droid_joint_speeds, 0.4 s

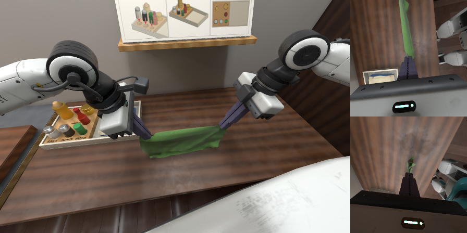R joints 57 83 -46 133 100 -85 148, 343 -273 958, 13 26 -96, -98 17 -8, 2. L joints 87 25 -79 111 -89 83 -15, 389 -9 957, 3 -28 -96, -98 17 -8, 2. Torso joints 338. Base. Head -19 49. Camera 144 -25 1305, 62 -21 -75, -32 -95 0

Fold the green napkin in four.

[-0.08, -0.19, -0.10, -0.13, -0.31, 0.00, 0.00, 0.99, -0.06, -0.09, -0.12, -0.20, -0.17, -0.05, -0.11, 1.00, 0.000, 0.000, 0.000, 0.000, 0.00, 0.00]
